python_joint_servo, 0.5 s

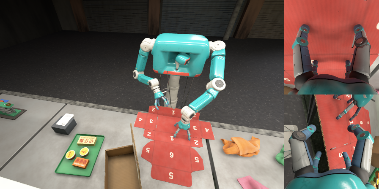R joints -5 19 -38 123 13 -60 88, 337 -72 876, 52 50 -69, 70 -72 1, 100, tips 0 -57 123, 57 0 123, 0 57 123, -54 0 124. L joints 56 11 -66 48 59 -73 1, 502 94 792, -1 0 -100, -70 71 1, 126, tips 0 72 123, 72 0 123, 0 -74 122, -74 0 123. Torso joints 552. Base. Camera 1132 -62 1619, -76 -18 -62, -23 97 -1
right.servo_j([-0.086, 0.332, -0.668, 2.142, 0.231, -1.049, 1.539])
right.gripper.move(0.100)
right.move_thumb(0.000, -0.057, 0.123)
right.move_index(0.057, 0.000, 0.123)
right.move_middle(0.000, 0.057, 0.123)
right.move_ring(-0.054, 0.000, 0.124)
left.servo_j([0.979, 0.195, -1.150, 0.837, 1.036, -1.273, 0.013])
left.gripper.move(0.126)
left.move_thumb(0.000, 0.072, 0.123)
left.move_index(0.072, 0.000, 0.123)
left.move_middle(0.000, -0.074, 0.122)
left.move_ring(-0.074, 0.000, 0.123)
torso.move(0.552)
base.move(0.000, 0.000, 0.000)

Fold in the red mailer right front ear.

right.servo_j([0.021, 0.660, -0.672, 2.120, 0.712, -0.902, 1.288])
right.move_thumb(0.000, -0.056, 0.123)
right.move_index(0.058, 0.000, 0.123)
right.move_ring(-0.056, 0.000, 0.124)
left.servo_j([0.966, 0.186, -1.156, 0.815, 1.035, -1.251, -0.010])
left.gripper.move(0.118)
left.move_thumb(0.000, 0.067, 0.125)
left.move_index(0.069, 0.000, 0.125)
left.move_middle(0.000, -0.067, 0.125)
left.move_ring(-0.064, 0.000, 0.127)
